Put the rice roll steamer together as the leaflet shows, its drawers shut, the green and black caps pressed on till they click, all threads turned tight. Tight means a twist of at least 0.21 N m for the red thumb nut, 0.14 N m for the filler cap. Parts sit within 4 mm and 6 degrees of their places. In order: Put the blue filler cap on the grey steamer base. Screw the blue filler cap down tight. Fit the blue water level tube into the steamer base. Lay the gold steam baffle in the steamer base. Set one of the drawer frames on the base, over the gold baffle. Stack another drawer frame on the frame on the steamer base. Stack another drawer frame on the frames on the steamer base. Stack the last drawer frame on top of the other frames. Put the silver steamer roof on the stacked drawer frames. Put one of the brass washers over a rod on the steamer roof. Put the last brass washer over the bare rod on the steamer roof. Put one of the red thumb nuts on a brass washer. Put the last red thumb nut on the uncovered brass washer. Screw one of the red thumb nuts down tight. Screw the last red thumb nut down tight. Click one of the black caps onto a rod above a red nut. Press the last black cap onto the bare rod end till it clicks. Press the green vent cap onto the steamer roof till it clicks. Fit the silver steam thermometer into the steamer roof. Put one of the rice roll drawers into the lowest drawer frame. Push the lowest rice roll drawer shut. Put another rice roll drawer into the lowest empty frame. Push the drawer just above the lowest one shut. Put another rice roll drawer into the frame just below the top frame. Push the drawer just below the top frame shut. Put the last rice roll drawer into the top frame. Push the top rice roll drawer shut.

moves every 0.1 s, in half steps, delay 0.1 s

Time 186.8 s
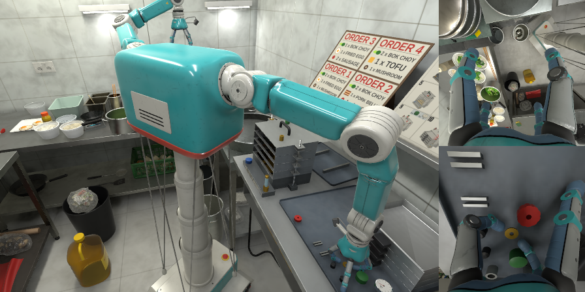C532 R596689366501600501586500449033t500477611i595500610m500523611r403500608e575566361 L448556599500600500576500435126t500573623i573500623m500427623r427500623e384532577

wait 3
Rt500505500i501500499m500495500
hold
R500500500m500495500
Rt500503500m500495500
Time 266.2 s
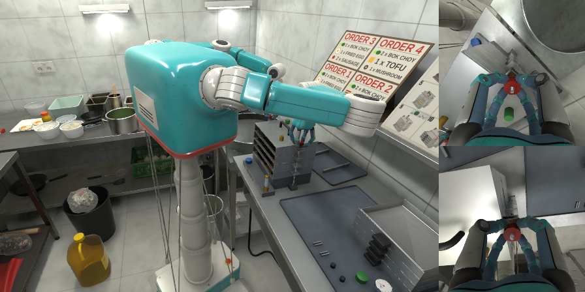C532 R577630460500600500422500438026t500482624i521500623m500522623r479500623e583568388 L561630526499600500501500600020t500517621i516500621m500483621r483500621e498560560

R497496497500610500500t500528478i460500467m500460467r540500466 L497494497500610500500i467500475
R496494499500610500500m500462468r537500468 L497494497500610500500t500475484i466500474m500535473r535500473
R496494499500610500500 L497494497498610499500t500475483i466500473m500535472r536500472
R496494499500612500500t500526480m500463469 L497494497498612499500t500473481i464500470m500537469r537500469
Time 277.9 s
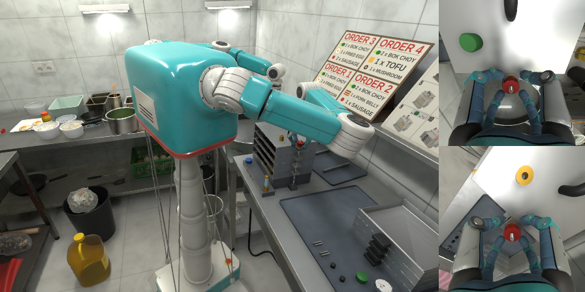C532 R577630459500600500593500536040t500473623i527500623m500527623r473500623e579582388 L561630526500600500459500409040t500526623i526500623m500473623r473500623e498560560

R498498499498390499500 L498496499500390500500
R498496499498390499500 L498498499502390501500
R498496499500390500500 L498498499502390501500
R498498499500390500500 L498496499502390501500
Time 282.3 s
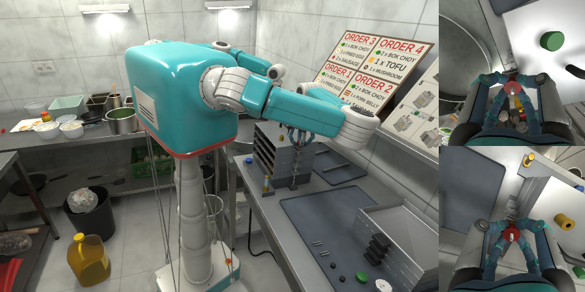C532 R577630460500600500525500597020t500483621i516500622m500516621r483500622e581576388 L561630526500600500559500419019t500517621i516500621m500485621r483500621e498561560

R498494499502612501500t500520487i471500479m500471480r530500479 L497492495501612498500
R497494497500612500500t500521487i470500478m500470479r531500478 L497494495500612500500
R497494497500610500500t500524484i467500474m500467475r534500474 L495492496500612500500
R497494497500610500500e496512499 L495492496498612499500
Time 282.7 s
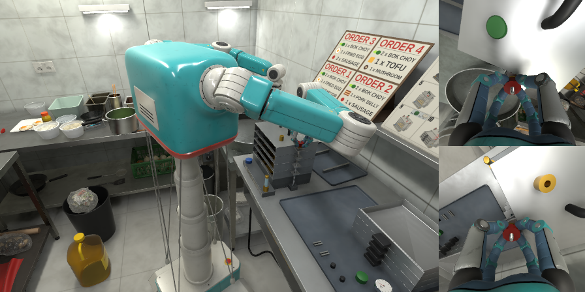C532 R577630460500600500589500546020t500483621i516500622m500516621r483500622e580580388 L561630526500600500480500402019t500517621i516500621m500484621r483500621e498561560

R497494497500612500500 L495492496498612499500
R497494497500612500500 L495492496500610500500
R496494499501612498500 L495492496500612500500
R496494499501610498500 L495492496500612500500
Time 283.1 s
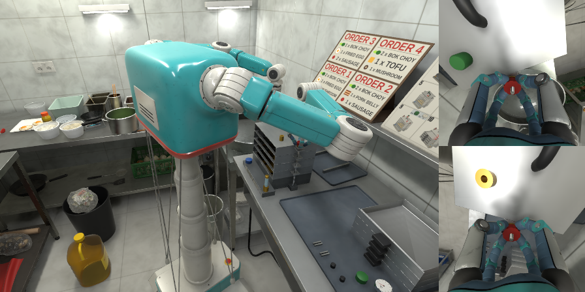C532 R577630459500600500594500465020t500483621i516500621m500516621r483500622e578584388 L561630526500600500414500449019t500517621i516500621m500484621r483500621e498561560

R496494499502608501500 L494492498498610499500
R496494499502590501500t500525483i466500472m500466473r535500472 L494492498498600499500
R496494499500568500500t500526481i464500470m500464470r537500469e497508503 L494492498500586500500
R496494499500538500500t500527480i463500468m500463468r538500467 L496492499500552500500
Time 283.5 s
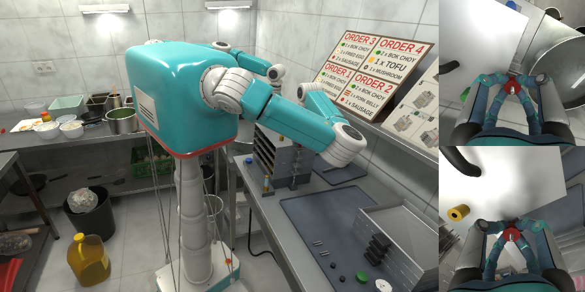C532 R577631459500600500547500412020t500483621i516500621m500516621r483500622e576589388 L561630526500600500403500525019t500517621i516500621m500484621r483500621e498561560

L496492499500520500500
hold
hold
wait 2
R494490500
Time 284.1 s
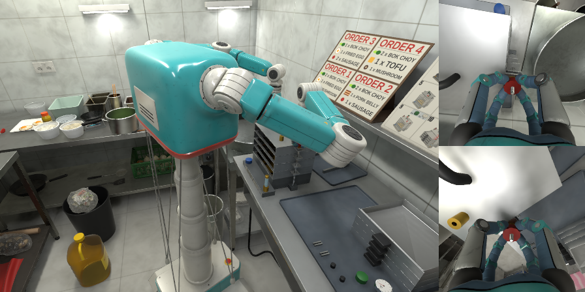C532 R577630459500600500537500407020t500483621i516500621m500516621r483500622e576589388 L561630526500600500408500540019t500517621i516500621m500485621r483500621e498561560

R494488500
hold
hold
R496496499
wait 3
R494492500500498500500t500520488i471500480m500471480r530500480 L496492499500498500500t500480488i472499481m501529480r530499479
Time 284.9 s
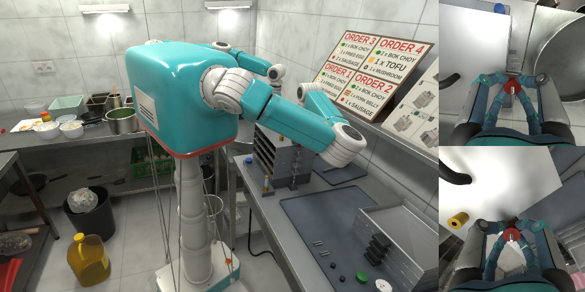C532 R577631459500600500537500407019t500483621i516500621m500516621r483500621e576589388 L561630526500600500408500540019t500517621i516500621m500485621r483500621e498561560

R494490500500496500500t500506497i490500496m500490496r510500496 L496492499500494500500t500494497i491500496m500510496r510500496
R494490500501492498500t500499500i501500500m500501500r499500500 L496492499500490500500t500501500i501500500m500499500r499500500
R494490500501482498500t500498500i502500500m500502500r498500500 L496494499500482500500t500502500i502500500m500498500r498500500
R494492500500446500500t500497499i502500499m500502499r497500499 L496496499500448500500t500503499i503500499m500497499r498500499
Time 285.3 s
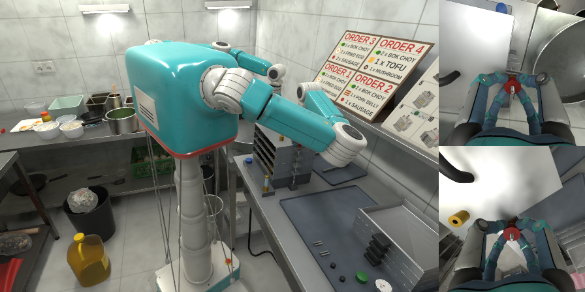C532 R577630459500600500542500409024t500482622i518500623m500519622r481500623e576589389 L561630526500600500406500534023t500519622i518500622m500483622r481500623e498561560

R496494499500408500500t500496500i504500499m500504499r495500499 L496496499502410501500t500504500i504500500m500496500r496500500
R498498499500392500500t500494501i507500500m500506500r493500501 L497496500502392501500t500506501i507500501m500492500r494500500
R498498499500390500500t500495502i508500501m500507501 L498498499500388500500i507500502m500491501r493500501
R498498499498390499500t500496501i505500501r496500501 L498498499500388500500m500494501r495500501
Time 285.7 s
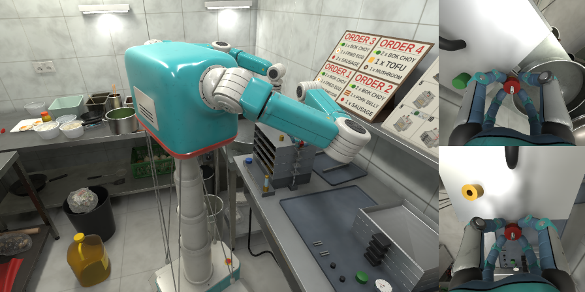C532 R576630460499600500593501464036t500476622i525500622m500525622r475500622e578584388 L561630526500600500409500460036t500525622i524500622m500475622r475500622e498561560

R498496499500388497500t500497501m500502501 L497498500500388500500t500502501i503500501r498500501
R498496499500390500500r498500500 L497498500500390500500m500500501
R500498497500390500500 L498498499502390501500i501500500
R498498499500390500500 L498498499502392501500i501500500m500501500
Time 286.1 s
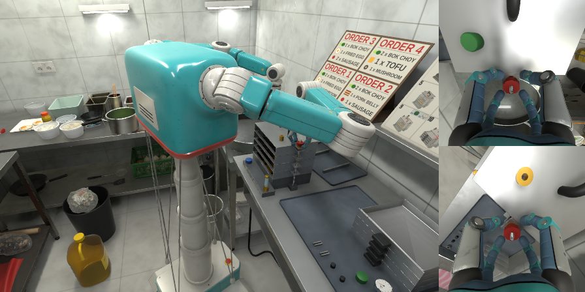C532 R576629460500600500593500535041t500473623i527500623m500527623r473500623e579581388 L561630526500600500459500409041t500527623i526500623m500472623r473500623e498561560

R498498499500390500500 L498496499500390500500
R498496499500390500500 L498496499500390500500
R498496499500388500500 L498496499500390500500
R498498499500390500500 L498496499502390501500
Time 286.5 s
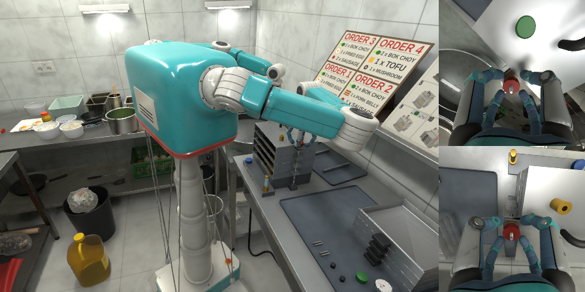C532 R576629460500600500537500593041t500473623i527500623m500527623r473500623e581577388 L561630526500600500540500408040t500527623i527500623m500473623r473500623e498561560

R498498499500390497500 L498498499502388501500
R498496499500390497500 L498498499500390500500
R498496499500390500500 L497496500500390500500
R497498497500388500500 L497496500500388500500
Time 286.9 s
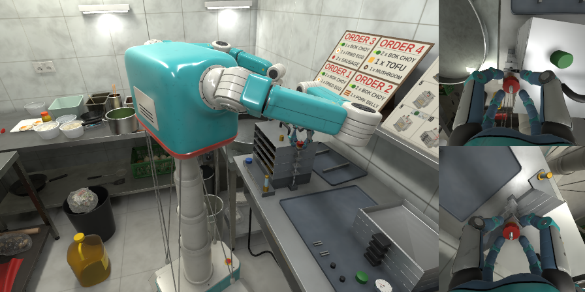C532 R577629460500600500456500590041t500473623i527500623m500527623r473500623e581574388 L561630526500600500595500468040t500527623i527500623m500473623r473500623e498560559

R498498499500388500500 L498498499502388501500
R498496499500390500500 L498498499502390501500
R498496499498390499500 L497496497500390500500
R498498499500388497500 L497496497500388500500
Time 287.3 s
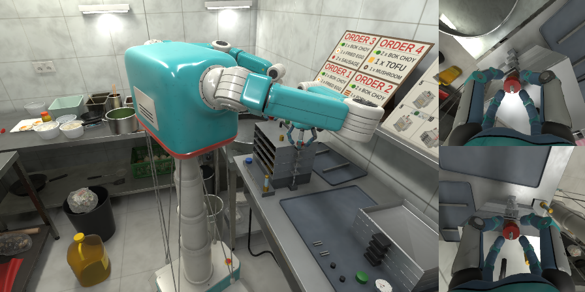C532 R576630459500600500404500527041t500473623i527500623m500527623r473500623e582571388 L561630526500600500587500549040t500527623i527500623m500473623r473500623e498560559

R497498500501390498500 L498498499502390501500
R498496499500388500500 L498498499502390501500
R498496499500390500500 L498496499500390500500
R498498499500390500500 L498496499500390500500
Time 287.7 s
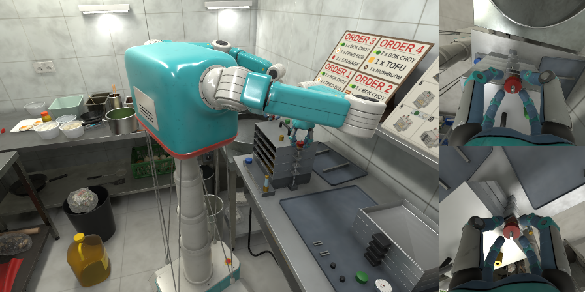C532 R577629459500600500415500447041t500473623i527500623m500527623r473500623e583568388 L561630526500600500523500597040t500527623i527500623m500473623r473500623e498560559

R498498499500392500500 L498498499500390500500
R498496499498402499500 L498498499500390500500
R498496499500418500500 L498498499502398501500
R497498500500450500500 L498496499502436501500
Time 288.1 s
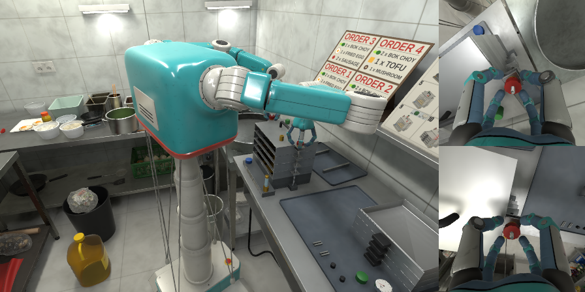C532 R576629459500600500476500403041t500473623i527500623m500527623r473500623e583566389 L561630526500600500444500583040t500527623i527500623m500473623r473500623e498559560

R498498499 L498496499500478500500
hold
hold
hold
hold
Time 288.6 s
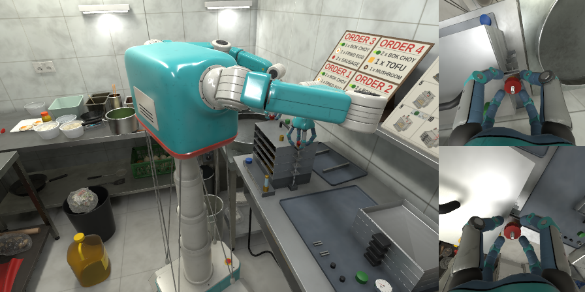C532 R576630460500600500490500401041t500473623i527500623m500527623r473500623e583566389 L561630526500600500430500571040t500527623i527500623m500473623r473500623e499559559

R500498497
R501500498
hold
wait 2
R498498499500504500500t500505500i496500500m500495500r504500500 L498498499500506500500t500495500i495500500m500505500r506500500
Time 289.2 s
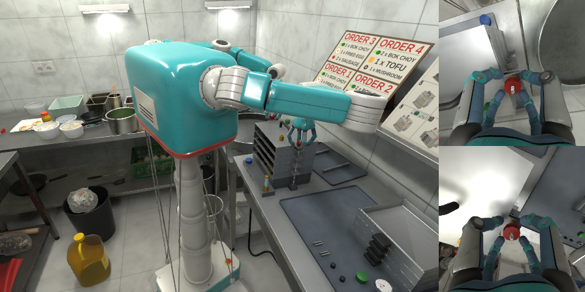C532 R577630459500600500490500401041t500473623i527500623m500527623r473500623e583566389 L561630526500600500430500571040t500527623i527500623m500473623r473500623e499559559

R498498499500512500500 L498498499500512500500
R498498499501518498500t500505500i496500500m500495500r504500500 L498498499500516500500t500495500i495500500m500505500r506500500
R498498499501528498500t500505500i496500500m500495500r504500500 L498498499500526500500t500495500i495500500m500506500r506500500
R497498497500558500500t500505500i496500500m500495500r504500500 L498498499500560500500t500495500i495500500m500505500r506500500
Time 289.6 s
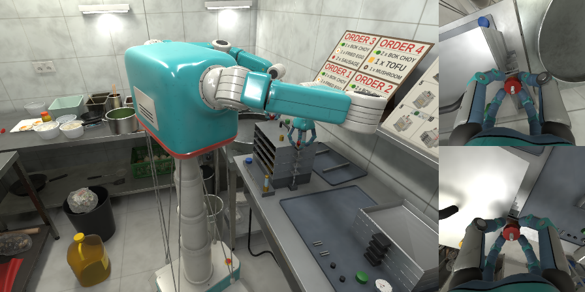C532 R577630459500600500482500402032t500478623i524500623m500523623r476500623e583566389 L561630526500600500435500576031t500522623i523500623m500477623r478500624e499559559

R496498499502592501500t500505500i496500500m500495500r504500500 L497496500498594499500t500495500i495500500m500506500r506500500
R497496500502608501500t500500499i496500500m500494500r504500500 L497496497498606499500t500499500i495500500m500506500r501500499
R498496499500610500500t500500499i496500500m500499499r504500500e500504500 L498498496500610500500t500501500i495500500m500501500
R498498499500610500500i501500500m500499499r504500500 L498498496500610500500t500493497i491500496m500510495r512500495
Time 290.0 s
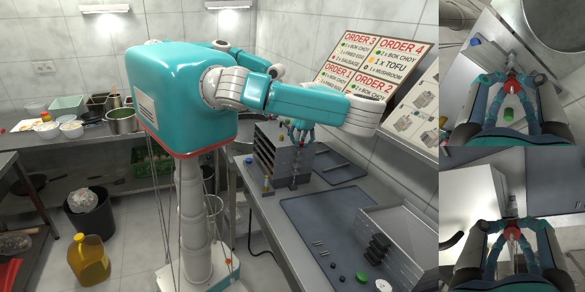C532 R577630460500600500429500430025t500481624i520500623m500519624r480500623e583568388 L561630526500600500490500600024t500518624i518500624m500481624r481500625e498560560

R498498499500612500500t500507498i492500497m500489496r508500497 L498496499498612499500t500479489i475500484m500526483r530500483
R498498499500610500500t500519490i475500485m500471483r525500485 L498496499498612499500t500469478i463500468m500538468r541500467
R498498499502610501500t500524485i467500477m500465475r532500477 L497496497500610497500t500473482i466500474m500534474r537500472
R498496499502610501500t500523486i469500478m500466476 L497496497500610497500t500476485i469500478m500531478r534500476
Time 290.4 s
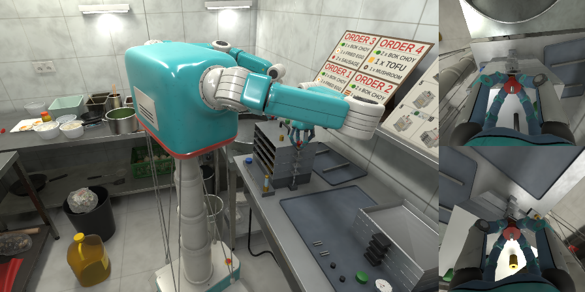C532 R577630460500600500400500505022t500482623i518500623m500517623r483500623e582570388 L561630526500600500568500574020t500517623i516500623m500484623r483500623e498560559

R498496499500612500500i470500479r530500479 L498494496500608500500t500475484i468500476m500533476r535500474
R498496499500612500500t500521487i470500480 L498494496500592500500t500472480i465500471m500536471r538500469
R498494499500610500500 L498494496498574499500t500475484i468501476m500533476r535501474
R498494499500610500500 L498494496498566499500t500472480i465501471m500536471r538501469
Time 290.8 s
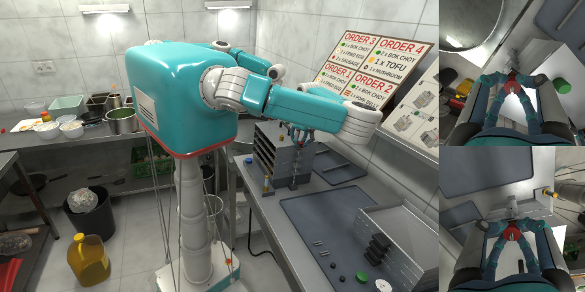C532 R577630460500600500436500577020t500483622i517500622m500517623r483500622e582573388 L561630526500600500600500506019t500517623i516500622m500484623r483500623e498560559

R498496499500612500500e498506499 L498494496500566500500t500470478i462501467m500539467r541501465
R498496499502612501500 L498494496500566500500t500469476i461501464m500540464r542501462
R497494497502606501500 L498494496498564499500i461501464r542501462
R497494497500592500500 L495494496498564499500i461501464
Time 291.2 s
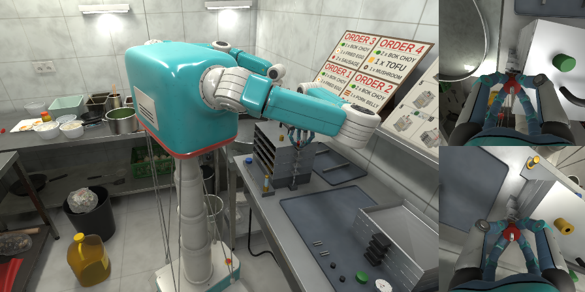C532 R577630460500600500515500599020t500483622i517500622m500516623r483500622e581576388 L561630526500600500590500457019t500517623i516500622m500484622r483500623e498561559

R498494499500574500500 L495494496500564500500i461501464r542501463
R497494497500566500500 L495494496500566500500
R497494497500566500500 L495494496498566499500
R496494499500564500500t500523485i468500477m500466474r531500477 L495494496498564499500
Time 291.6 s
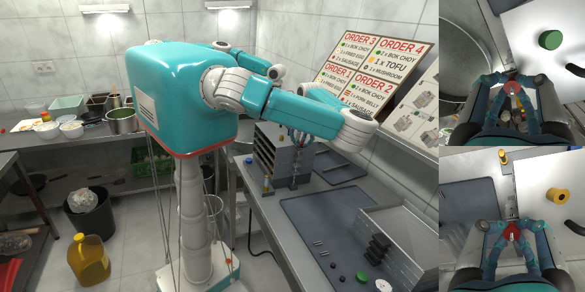C532 R577630459500600500569500573020t500483622i517500622m500516623r483500622e580579388 L561630526500600500560500420019t500516622i516500622m500484622r484500623e498561560

R496494499500564500500 L495494496501564498500
R496494499501566498500 L495494496501566498500
R497494500501566498500t500523486 L495494496500566500500
R497494500500564500500 L495494496500564500500
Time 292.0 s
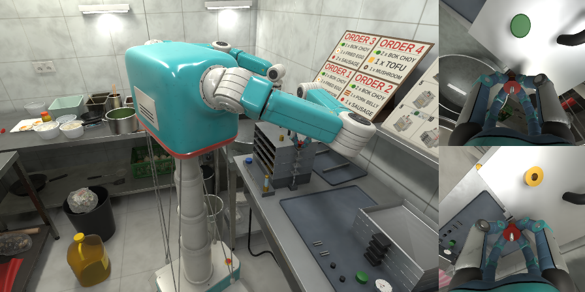C532 R577630459500600500595500532020t500483622i517500622m500516623r483500622e579581388 L561630526500600500515500401019t500516622i516500622m500484622r484500623e498561560

R497494500502564501500t500524484i467500475m500464472r533500474 L495494496498564499500
R497494500502564501500t500527481i464500471m500461467r536500470 L495494496498566499500
R497494500500566500500t500529478i462500466m500459462r539500465 L495494496500566500500
R497494500500566500500m500459463 L495494496500564500500i461501464m500540465r542501463
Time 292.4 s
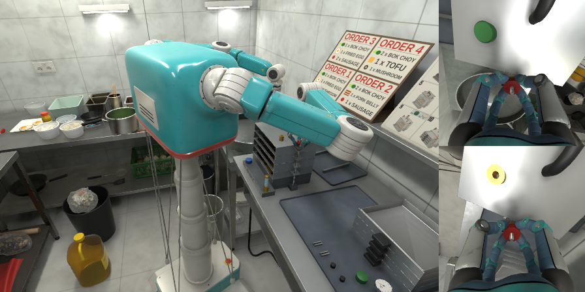C532 R577630459499600500599501484020t500483622i517500622m500516623r483500622e578584388 L561630526500600500467500405019t500516622i516500622m500484622r484500623e498561560

R497494500501564498500t500529479i462500467 L495494496500564500500i461501464r542501463
R497494500501564498500e497506500 L495494496500566500500i461501464r542501463
R497494500500564500500 L495494496499566502500i461501464r542501463
R497494500500566500500 L495494496497566500500i461501464r542501463
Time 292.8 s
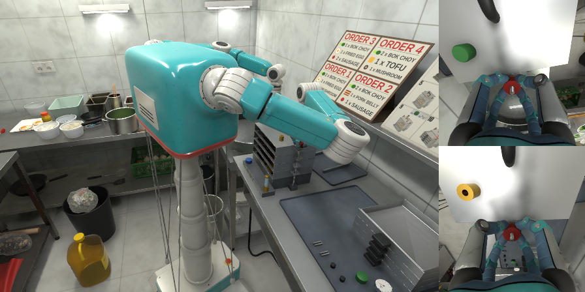C532 R577631459500600500580500440020t500483622i517500622m500516623r483500622e577587388 L561630526500600501427501432019t500516622i516500622m500484623r483500623e498561560

R497494500500562500500 L495494496498564499500i461501464r542501463
R497494500503550500500 L495494496500566500500i461501464r542501463
R497494500503536500500 L497494497500566500500i461501464r542501463
R497494500500520500500 L497494497500566500500i461501463r542501463
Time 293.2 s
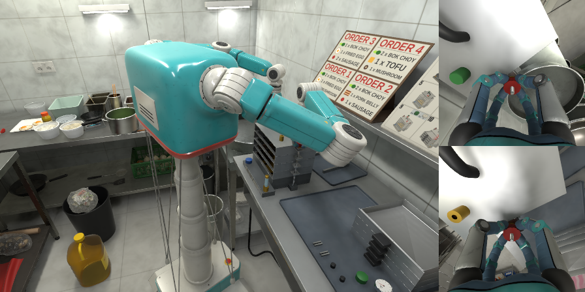C532 R577631459500600500546500411020t500483622i517500622m500516623r483500622e576589389 L561630526500600500403500474019t500516622i516500622m500484623r483500623e498561560

R497494500500508500500 L496494499498566499500i461501463r542501463
L496494499498566499500i461502463r542502463
L497494497500562500500i461502463r542502463
L497494497500540500500i461502463r542502463
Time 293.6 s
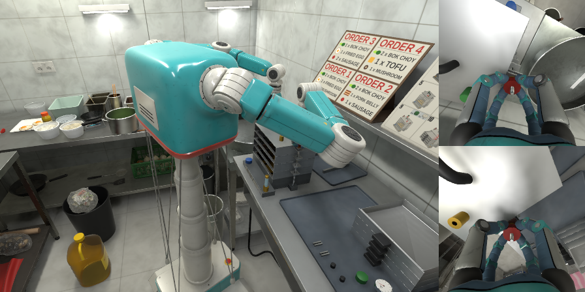C532 R577631459500600500538500407020t500483622i517500622m500516623r483500622e576590389 L561630526500600500402500522019t500516622i516500622m500484623r483500623e498561560

Li461502463r542502463
Li461502463r542502463
Li461502463r542502463
Rt500523485i469500477m500466474r532500476 Lt500475484i467502475m500533476r535502475
R497494500500498500500t500508496i488500494m500486494r513500494 L497494497500500500500t500491496i487501494m500513494r514501494
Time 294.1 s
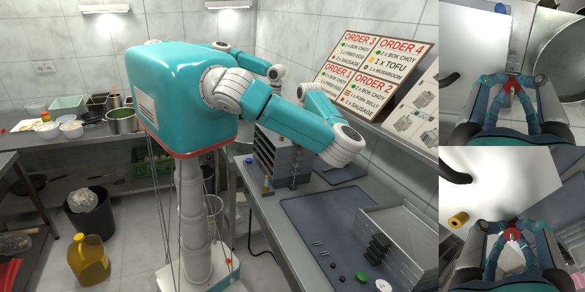C532 R577631459500600500538500407020t500483622i517500622m500516623r483500622e576590389 L561630526500600500407500538019t500516622i516500622m500484622r483500623e498561560

R497494500500496500500t500499500i501500500m500501500r499500500 L496494499500498500500t500501500i501500500m500499500r499500500
R497494500501492498500t500498500i502500500m500502500r498500500 L496494499500494500500t500502500i502500500m500498500r498500500
R497494500501480498500t500497500i502500500m500502500r498500500 L496496499500482500500t500503499i503500499m500498499r498500499
R498496499500446500500t500496500i503500500m500503500r497500500 L496496499500446500500t500503499i503500499m500497499r497500499
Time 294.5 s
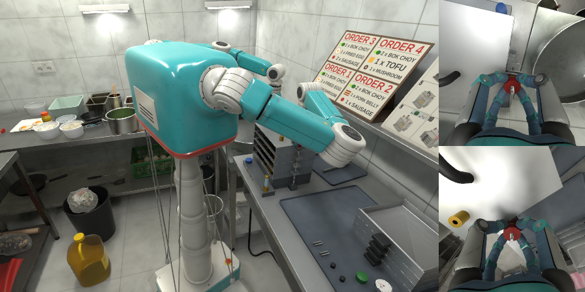C532 R577630460500600500542500409025t500481622i519500622m500520624r481500623e576589389 L561630526500600500406500533025t500519623i518500623m500481623r480500624e498561560

R498498499500410500500t500493500i507500500m500509499r493500500 L497496500500410503500t500508500i508500500m500491500r492500499
R497498497500394500500m500508499 L500498500500394503500t500506501i508500501m500490500r491500499
R497498497500390500500t500496501i505500501m500505500 L498498499500390500500m500494501r495500500
R498498499500388500500i503500501m500502500 L498498499501390498500t500502500m500498500
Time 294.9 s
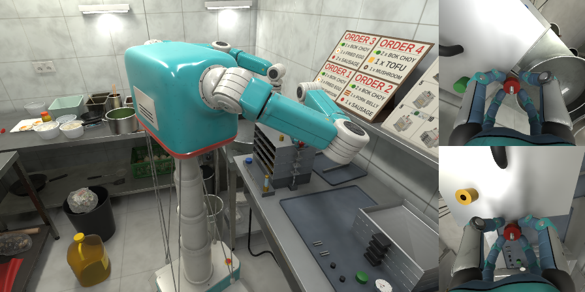C532 R577630460500600500584500446037t500475622i524500622m500525623r476500623e577586388 L561630526499600500402499478038t500525623i524500623m500475623r474500623e498561559

R498498499498388499500 L497498500502390501500t500501500
R498496499500388497500 L498496499502388501500
R500496497500390500500 L498496499500390500500
R498496499500390500500 L498496499500390500500
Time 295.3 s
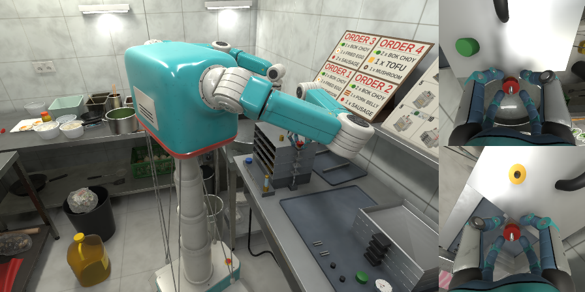C532 R577630460500600500596500527041t500473623i527500623m500527623r473500623e579582388 L561630526500600500451500413041t500527623i527500623m500472623r472500623e498561559

R497498500500390500500 L497498500500390500500
R498498499500388500500 L497498500502388501500
R500498497498390499500 L498498499502390501500
R498498499498392499500 L500496497500390500500
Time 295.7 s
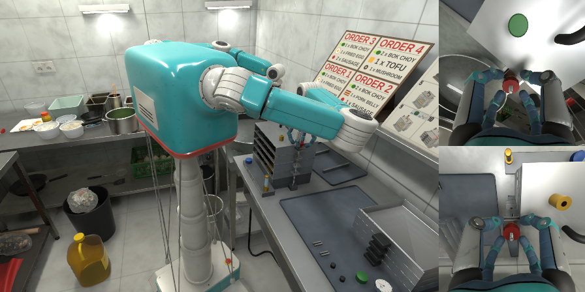C532 R577630460500600500545500589041t500473623i527500623m500527623r473500623e580578388 L561630526500600500532500405041t500527623i527500623m500472623r472500623e498560560

R497496500500390500500 L498496499500390500500
R498496499500390500500 L497496500502390501500
R498496499500390500500 L498498499502390501500
R498498499500390500500 L498498499500390500500
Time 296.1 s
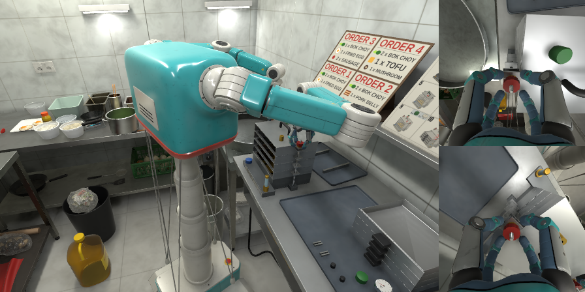C532 R577630459500600500455500589041t500473623i527500623m500527623r473500623e582573388 L561630526500600500595500470041t500527623i527500623m500472623r472500623e498560559

R498498499501390498500 L498496499500390500500
R498496499501390498500 L498496499502390501500
R497496497498390499500 L498498499502392501500
R498498499498390499500 L498498499500396500500
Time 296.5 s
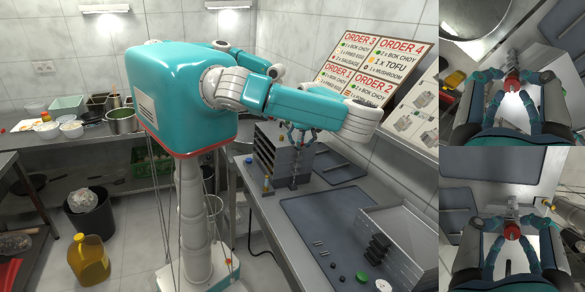C532 R577630460500600500407500536041t500473623i527500623m500527623r473500623e582571388 L561630526500600500592500540041t500527623i527500623m500472623r472500623e498560559

R498498499500388500500 L497498500500410500500
R498498499500388500500 L497498500500446500500
R498496499500388500500 L498496499500480500500
R498496499500388500500
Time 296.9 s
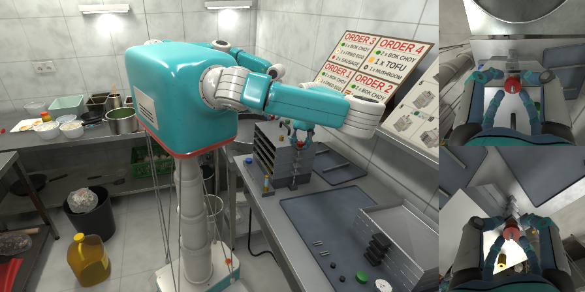C532 R577630459500600500410500456041t500473623i527500623m500527623r473500623e583569388 L561630526500600500551500586041t500527623i527500623m500472623r472500623e498560560

R498496499501392498500
R498498499501404498500
R498498499500420500500
R498498499500452500500
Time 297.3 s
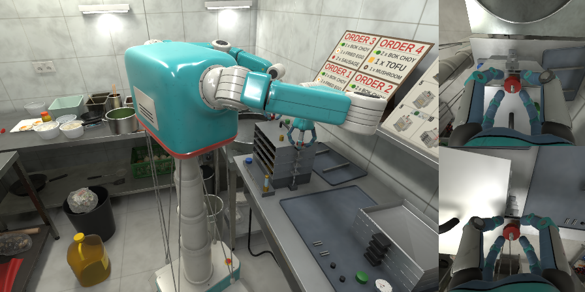C532 R577630459500600500469500405041t500473623i527500623m500527623r473500623e583566388 L561630526500600500549500587041t500527623i527500623m500472623r472500623e498560560

hold
hold
hold
R498496499500506500500t500505500i495500500m500495500r504500500 L498498499500506500500t500495500i495500500m500505500r505500500
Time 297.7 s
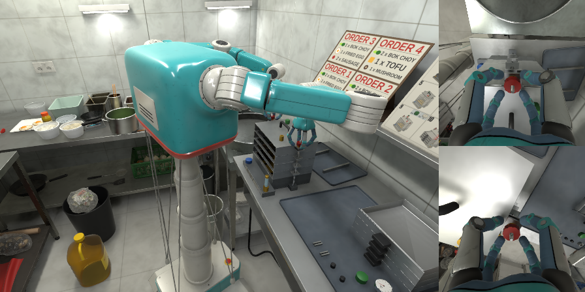C532 R577630459500600500490500401041t500473623i527500623m500527623r473500623e583566388 L561630526500600500550500587041t500527623i527500623m500472623r472500623e498560560

R498496499500512500500 L498498499500512500500
R498498499500518500500t500505500i495500500m500495500r504500500 L498498499500518500500t500495500i495500500r505500500
R498498499500524500500t500505500i495500500m500495500r504500500 L498496499500524500500t500495500i495500500m500505500r505500500
R497498500500540500500t500505500i495500500m500495500r504500500 L498496499500540500500t500495500i495500500m500505500r505500500
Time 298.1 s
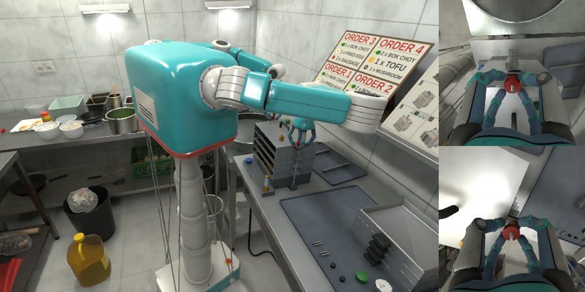C532 R577630459500600500481500402032t500478623i523500623m500523623r477500623e583566388 L561630526500600500557500582032t500522623i523500623m500477623r477500623e498560559

R497496500500556500500t500505500i495500500m500495500r504500500 L498496499500556500500t500497500i495500500m500505500r505500500
R498496499500564500500t500501500i495500500m500495500r504500500 L497498497501562498500t500501500i495500500m500505500r505500500
R497498497500564500500i499500500m500499500r504500501 L497498497500564497500i499500500m500505500r505500500
R497498497500564500500t500509496i489500495m500489495r510500496e500500500 L498496499498564499500m500505500r501500500
